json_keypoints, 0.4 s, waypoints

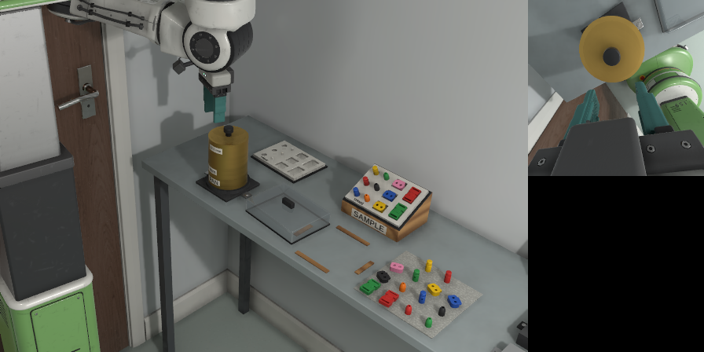R 463 232 228, 0 0 -100, -16 -99 0, 51. Base. Camera -381 -1149 1076, 50 68 -54, 82 -57 4
{"arm": {"points": [462.8, 231.4, 347.6, 468.9, 266.4, 227.7, 457.4, 196.9, 227.5]}, "base": [0.0, 0.0, 0.000]}

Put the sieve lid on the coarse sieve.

{"arm": {"points": [432.3, 236.1, 355.2, 438.3, 270.9, 235.2, 426.8, 201.3, 235.2]}, "base": [0.1, 0.0, 0.000]}
